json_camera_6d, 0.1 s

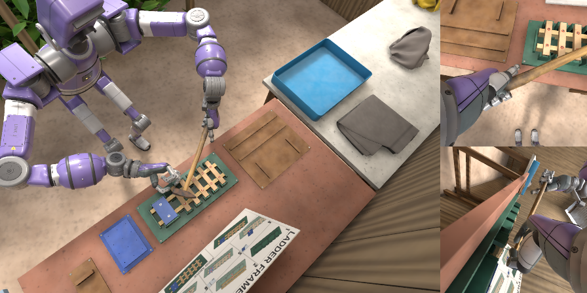R -168 153 920, 64 75 -12, 75 -59 31, 7, tips 17 31 106, 18 63 108, 7 43 74, -10 40 65. L -90 -73 1047, -72 38 58, -69 -51 -52, 0, tips 64 -97 79, 22 -38 62, 5 -41 52, -12 -41 47. Base. Camera 1770, 8 -42 -90
{"right": {"position": [-0.168, 0.153, 0.920], "rotation": [-0.161, 0.293, 0.943, 0.748, -0.587, 0.310], "gripper": 0.007, "thumb": [0.017, 0.031, 0.106], "index": [0.018, 0.063, 0.108], "middle": [0.007, 0.043, 0.074], "ring": [-0.010, 0.040, 0.065]}, "left": {"position": [-0.090, -0.073, 1.047], "rotation": [-0.098, 0.773, -0.627, -0.689, -0.508, -0.518], "gripper": 0.000, "thumb": [0.064, -0.097, 0.079], "index": [0.022, -0.038, 0.062], "middle": [0.005, -0.041, 0.052], "ring": [-0.012, -0.041, 0.047]}, "base": [0.000, 0.000, 0.000]}

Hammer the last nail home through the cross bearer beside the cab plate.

{"right": {"position": [-0.169, 0.143, 0.891], "rotation": [-0.239, 0.330, 0.913, 0.739, -0.548, 0.392], "gripper": 0.007, "thumb": [0.017, 0.031, 0.106], "index": [0.017, 0.063, 0.108], "middle": [0.007, 0.043, 0.074], "ring": [-0.010, 0.040, 0.065]}, "left": {"position": [-0.090, -0.073, 1.047], "rotation": [-0.098, 0.771, -0.630, -0.691, -0.508, -0.515], "gripper": 0.000, "thumb": [0.064, -0.096, 0.080], "index": [0.022, -0.039, 0.058], "middle": [0.005, -0.045, 0.052], "ring": [-0.012, -0.042, 0.046]}, "base": [0.000, 0.000, 0.000]}
